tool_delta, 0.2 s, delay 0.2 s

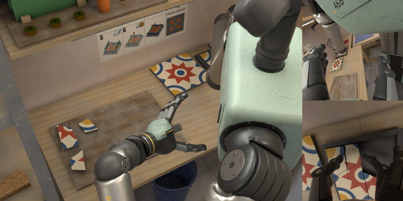R 313 1144 1354, -17 97 17, 92 9 38, 47, tips 0 -33 145, 23 98 133, 0 31 147, -23 100 131. L 108 819 659, 73 25 63, 42 56 -71, 126, tips 0 76 145, 23 -74 147, 0 -74 147, -23 -74 147. Camera 1190, 0 74 67, 100 0 0

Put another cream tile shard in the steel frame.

R500470472495500499517t500492500i500504497m500509500r500502499 L500500500500500500500
